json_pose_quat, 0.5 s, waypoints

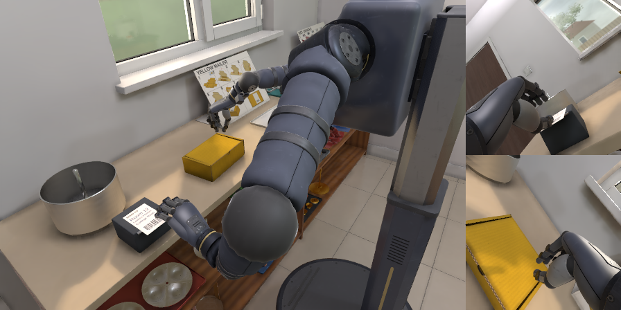R 588 -23 906, 12 3 -99, 86 50 12, 14, tips 15 26 124, 21 52 126, 4 59 125, -13 54 121, -27 53 110. L 370 415 899, 89 -3 -46, -46 4 -89, 30, tips 15 -24 125, 21 -69 125, 4 -69 125, -12 -70 122, -28 -72 110. Base. Camera -154 756 1433, 56 -64 -52, -78 -62 -8
{"right": {"position": [0.588, -0.023, 0.906], "rotation": [0.045, 0.496, 0.866, 0.042], "gripper": 0.014, "thumb": [0.015, 0.026, 0.124], "index": [0.021, 0.052, 0.126], "middle": [0.004, 0.059, 0.125], "ring": [-0.013, 0.054, 0.121], "little": [-0.027, 0.053, 0.110]}, "left": {"position": [0.370, 0.415, 0.899], "rotation": [0.365, -0.587, 0.621, -0.370], "gripper": 0.030, "thumb": [0.015, -0.024, 0.125], "index": [0.021, -0.069, 0.125], "middle": [0.004, -0.069, 0.125], "ring": [-0.012, -0.070, 0.122], "little": [-0.028, -0.072, 0.110]}, "base": [0.000, 0.000, 0.000]}

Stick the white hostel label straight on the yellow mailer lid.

{"right": {"position": [0.618, -0.045, 0.916], "rotation": [0.000, 0.427, 0.904, -0.001], "gripper": 0.006, "thumb": [0.015, 0.033, 0.123], "index": [0.021, 0.049, 0.125], "middle": [0.004, 0.054, 0.125], "ring": [-0.013, 0.051, 0.121], "little": [-0.027, 0.054, 0.110]}, "left": {"position": [0.378, 0.443, 0.863], "rotation": [0.370, -0.617, 0.595, -0.358], "gripper": 0.029, "thumb": [0.015, -0.025, 0.125], "index": [0.021, -0.068, 0.125], "middle": [0.004, -0.069, 0.126]}, "base": [0.000, 0.000, 0.001]}
